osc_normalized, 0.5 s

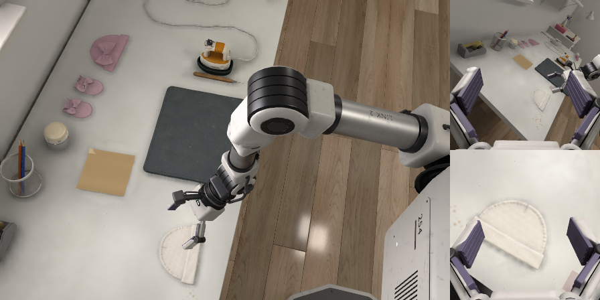R 575 -103 98, 51 37 -78, 58 -81 -1, 96. L 614 358 360, 53 -85 -7, -75 -50 43, 96. Camera 441 356 1229, 5 -53 -85, -97 -22 7

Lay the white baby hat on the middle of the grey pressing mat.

[0.042, -0.058, -0.175, -0.004, 0.002, 0.001, -0.19, 0.000, 0.000, 0.000, 0.000, 0.000, 0.000, -1.00]
